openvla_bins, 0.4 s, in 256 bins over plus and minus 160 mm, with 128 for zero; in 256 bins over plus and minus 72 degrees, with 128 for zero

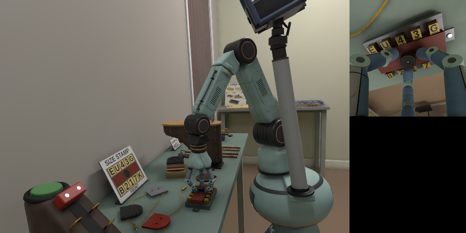R 102 276 937, 8 98 18, 94 -13 30, 33, tips 0 -25 146, 21 12 147, -21 13 146. Base. Camera 485, -8 -98 -17

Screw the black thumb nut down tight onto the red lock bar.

128 128 128 128 123 127 60 128 128 128 128 128 128 128 128 128 128 128 128
